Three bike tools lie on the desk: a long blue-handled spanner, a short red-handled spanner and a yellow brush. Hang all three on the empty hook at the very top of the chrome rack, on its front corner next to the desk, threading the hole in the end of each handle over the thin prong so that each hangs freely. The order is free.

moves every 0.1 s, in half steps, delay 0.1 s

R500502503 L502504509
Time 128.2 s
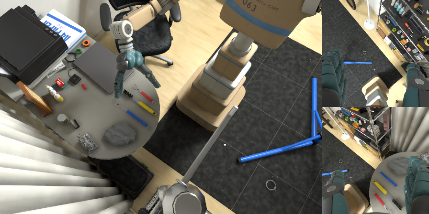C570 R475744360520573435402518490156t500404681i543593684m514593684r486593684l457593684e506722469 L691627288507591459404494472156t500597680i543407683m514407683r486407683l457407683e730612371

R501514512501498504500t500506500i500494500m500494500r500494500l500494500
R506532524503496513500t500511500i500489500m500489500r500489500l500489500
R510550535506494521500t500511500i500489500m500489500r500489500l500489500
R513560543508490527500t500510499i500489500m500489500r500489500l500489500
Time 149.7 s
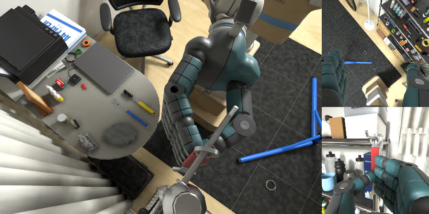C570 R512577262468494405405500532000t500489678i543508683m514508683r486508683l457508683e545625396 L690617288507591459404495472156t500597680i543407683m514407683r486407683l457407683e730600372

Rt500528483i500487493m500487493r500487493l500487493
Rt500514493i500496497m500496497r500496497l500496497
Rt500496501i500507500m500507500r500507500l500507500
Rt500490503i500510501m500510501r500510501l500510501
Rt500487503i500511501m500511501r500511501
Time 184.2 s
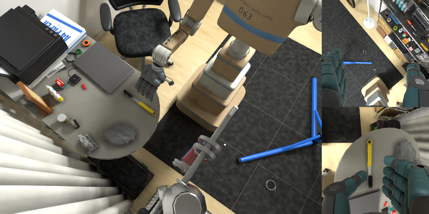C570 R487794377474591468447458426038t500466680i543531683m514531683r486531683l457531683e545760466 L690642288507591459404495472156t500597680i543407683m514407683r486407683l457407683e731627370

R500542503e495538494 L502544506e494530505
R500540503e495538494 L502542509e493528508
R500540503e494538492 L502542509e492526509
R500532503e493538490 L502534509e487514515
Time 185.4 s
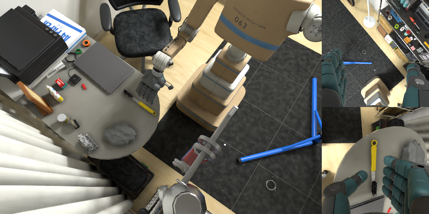C570 R487807377474591468447459426038t500466680i543531683m514531683r486531683l457531683e545775466 L691656288507591459404495472156t500597680i543407683m514407683r486407683l457407683e730640371

R481528479518502484500
R477534477522502483500 L501504504
R478538474525500480500
R479538476524500479500
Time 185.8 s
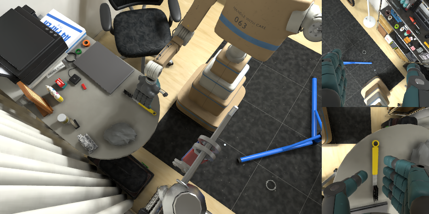C570 R483813373484597480442474422038t500466680i543531683m514531683r486531683l457531683e536769455 L690656288507591459404495472156t500597680i543407683m514407683r486407683l457407683e730640371

R483538481523502480500
R485540487522502483500
R491542492516500488500
R495540496510500493500
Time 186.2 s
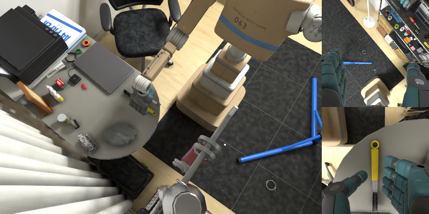C570 R479823368500600500440500420038t500466680i543531683m514531683r486531683l457531683e526756439 L690655288507591459404495472156t500597680i543407683m514407683r486407683l457407683e730640371

R498528501505500496500
R500510503
hold
hold
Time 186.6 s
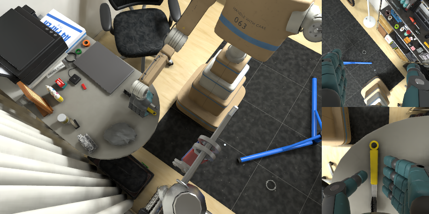C570 R479827367503600504440505420038t500466680i543531683m514531683r486531683l457531683e524750432 L690655288507591459404495472156t500597680i543407683m514407683r486407683l457407683e730640371

hold
hold
R500504503
R499508506500498500500
R499510506
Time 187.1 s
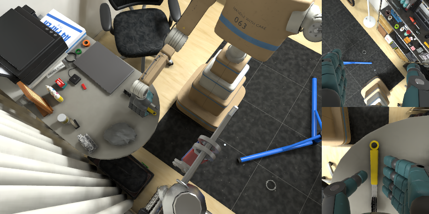C570 R479827367503600503440504420038t500466680i543531683m514531683r486531683l457531683e524750433 L690655288507591459404495472156t500597680i543407683m514407683r486407683l457407683e730640371

R499512506
R500512503
R501512502
R501512502
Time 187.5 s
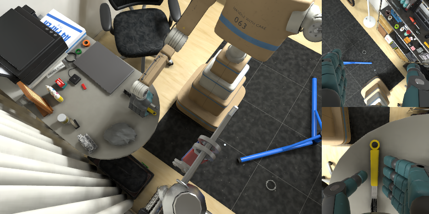C570 R478830368503600504440505420038t500466680i543531683m514531683r486531683l457531683e524750432 L690655288507591459404495472156t500597680i543407683m514407683r486407683l457407683e730640371

R501514504
R500512503
R500512503
R501500504
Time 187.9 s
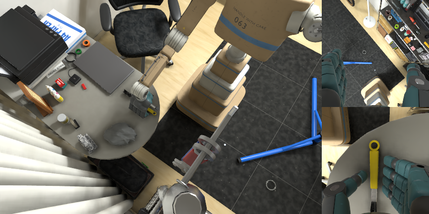C570 R478832367503600504440504420038t500466680i543530683m514530683r486530683l457530683e524749431 L691655288507591459404495472156t500597680i543407683m514407683r486407683l457407683e730640371

hold
hold
hold
hold
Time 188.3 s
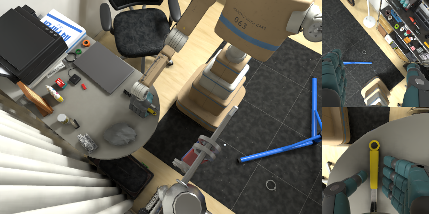C570 R478832367502600504440504420038t500466680i543530683m514530683r486530683l457530683e524749432 L690655288507591459404495472156t500597680i543407683m514407683r486407683l457407683e730640371

hold
Rt500502500i500498500m500498500r500498500l500498500
Rt500504500i500496500m500496500r500496500l500496500
hold
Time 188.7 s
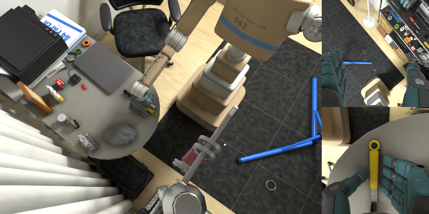C570 R478832368503600504440504420037t500467680i543530683m514530683r486530683l457530683e524749432 L691655288507591459404495472156t500597680i543407683m514407683r486407683l457407683e730640371

Rt500504500i500496500m500496500r500496500l500496500
Rt500504500i500496500m500496500r500496500l500496500
Rt500504500i500496500m500496500r500496500l500496500
Rt500504500i500496500m500496500r500496500l500496500
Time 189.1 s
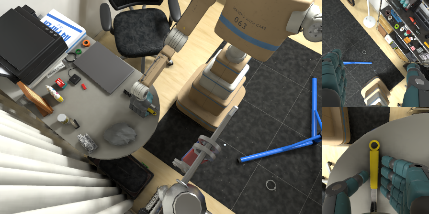C570 R478832368503600504440504420028t500471680i543525683m514525683r486525683l457525683e524749432 L690655288507591459404495472156t500597680i543407683m514407683r486407683l457407683e730640371

Rt500504500i500496500m500496500r500496500l500496500
Rt500504500i500496500m500496500r500496500l500496500
Rt500504500i500496500m500496500r500496500l500496500
Rt500504500i500496500m500496500r500496500l500496500
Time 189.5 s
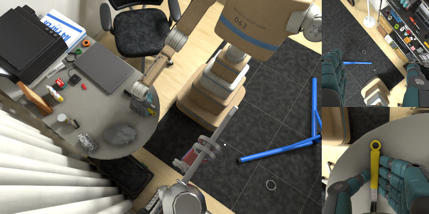C570 R478832368503600504440504420020t500475680i543520683m514520683r486520683l457520683e524749432 L690655288507591459404495472156t500597680i543407683m514407683r486407683l457407683e730640371

Rt500499500i500496500m500496500r500496500l500496500
Rt500506498i500499499m500499499r500499499l500499499
Rt500521491i500493497m500493497r500493497l500493497
Rt500535482i500487495m500487495r500487495l500487495
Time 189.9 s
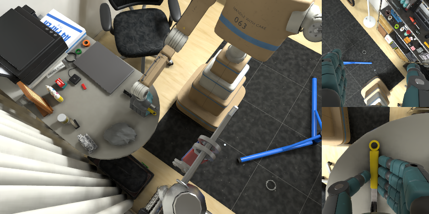C570 R478832368503600504440504420017t500475680i543518683m514518683r486518683l457518683e524749432 L690655288507591459404495472156t500597680i543407683m514407683r486407683l457407683e730640371

Rt500538480i500484494m500484494r500484494l500484494
Rt500529484
Rt500529484i500487495m500487495r500487495l500487495
hold
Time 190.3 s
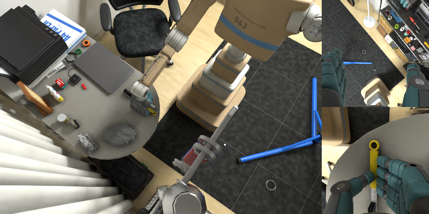C570 R478831367502600504440504420003t500485676i543514681m514514681r486514681l457514681e524749431 L691655288507591459404495472156t500597680i543407683m514407683r486407683l457407683e730640371

Rt500530483
hold
R501504504
R502492506498500501500
R502474506495500504500
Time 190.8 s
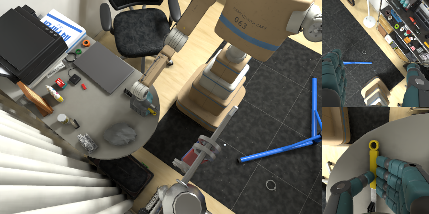C570 R478831367503600504440504420003t500484677i543513681m514513681r486513681l457513681e524749431 L691656288507591459404495472156t500597680i543407683m514407683r486407683l457407683e730640371

R501458504489500509500t500532482
R502450506483500513500
R505450509476500518500
R506450511473500521500
